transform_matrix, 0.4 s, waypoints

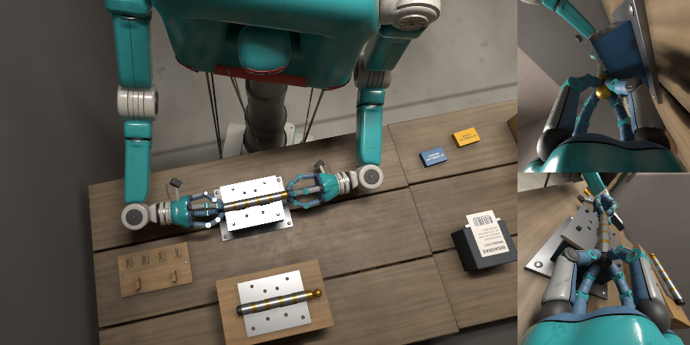R 397 -61 932, -27 96 -10, 96 27 -1, 16, tips 0 -14 122, 15 0 121, 0 15 122, -15 0 122. L 326 119 932, 37 -93 0, -27 -11 -96, 9, tips 0 11 121, 13 0 121, 0 -12 121, -11 0 121. Base. Camera 619 85 1943, -32 -6 -95, -17 99 0
right matrix: -0.022 0.962 -0.273 0.397 0.100 0.274 0.956 -0.061 0.995 -0.006 -0.102 0.932; gripper: 0.016; thumb: 0.000 -0.014 0.122; index: 0.015 0.000 0.121; middle: 0.000 0.015 0.122; ring: -0.015 0.000 0.122
left matrix: -0.888 -0.269 0.373 0.326 -0.357 -0.108 -0.928 0.119 0.290 -0.957 -0.001 0.932; gripper: 0.009; thumb: 0.000 0.011 0.121; index: 0.013 0.000 0.121; middle: 0.000 -0.012 0.121; ring: -0.011 0.000 0.121
base: 0.000 0.000 0.000

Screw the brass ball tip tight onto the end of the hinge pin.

right matrix: -0.022 0.962 -0.273 0.396 0.103 0.274 0.956 -0.058 0.994 -0.007 -0.105 0.932; gripper: 0.002; thumb: 0.000 0.008 0.108; index: -0.015 -0.001 0.100; middle: -0.001 -0.017 0.096; ring: 0.015 0.000 0.098
left matrix: -0.888 -0.279 0.365 0.324 -0.350 -0.106 -0.931 0.117 0.298 -0.955 -0.003 0.933; gripper: 0.017; thumb: 0.000 0.016 0.122; index: 0.017 0.000 0.122; middle: 0.000 -0.016 0.122; ring: -0.015 0.000 0.122
